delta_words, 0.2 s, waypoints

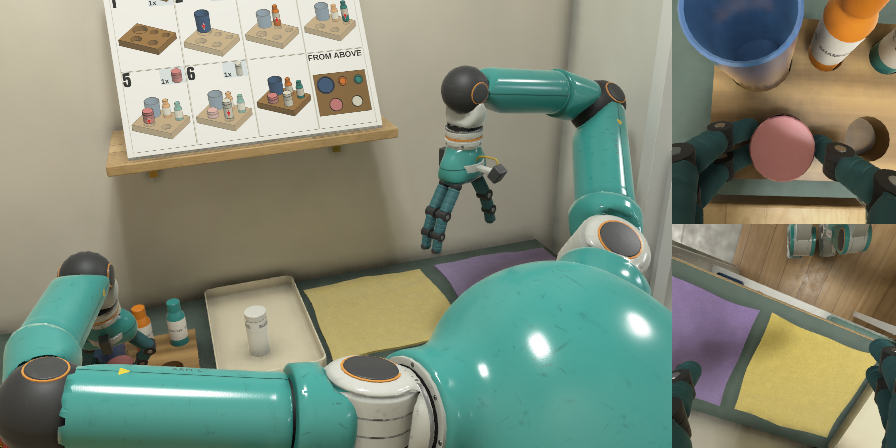R 183 480 1004, 0 100 0, -77 0 -64, 126, tips 0 -75 146, 12 74 147, -12 74 147. L -391 648 891, -8 93 36, 97 -1 25, 38, tips 0 28 145, 12 -27 146, -12 -28 147. Base. Camera 703, -2 42 91, 100 6 0

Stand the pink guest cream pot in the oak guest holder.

R right 0 L down 5 close 15t500490497i500507498m500508498
